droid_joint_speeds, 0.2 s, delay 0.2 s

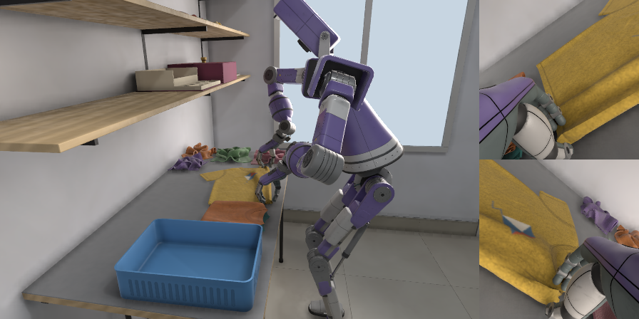R joints -58 136 8 133 -17 -62 140, 322 -239 26, 1 0 -100, 100 9 1, 26, tips 15 26 125, 21 67 125, 4 67 125, -12 68 121. L joints 41 56 -79 138 -10 -83 90, 289 151 24, 0 0 -100, -100 -9 0, 26, tips 15 -26 125, 21 -67 125, 4 -68 125, -13 -68 121. Torso joints 453. Base. Camera 227 1278 569, 15 -94 -32, -99 -14 -3

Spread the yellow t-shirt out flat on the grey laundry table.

[0.28, -0.28, 0.09, 0.14, 0.28, 0.23, -0.42, 0.67, 0.000, 0.001, 0.000, 0.000, 0.001, -0.001, 0.000, 0.000, 0.000, 0.000, -0.001, 0.000, 0.14, 0.03, 0.08, 0.17, 0.23, -0.15, -0.14, 0.66, 0.000, 0.000, 0.000, 0.000, -0.006, 0.000, 0.000, 0.000, 0.000, 0.000, 0.000, 0.000, 0.001, 0.000, 0.000, 0.00]
